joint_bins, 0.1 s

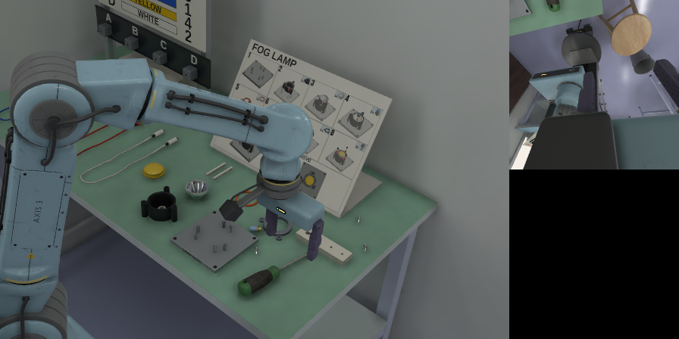R joints 35 7 3 106 -23 79 -57, 397 -219 1086, 0 0 -100, 3 -100 0, 72. Torso joints 460. Base. Camera -241 -696 1807, 62 51 -60, 66 -75 5

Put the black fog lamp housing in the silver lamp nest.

121 127 133 136 131 120 137 255 128 128 128 128
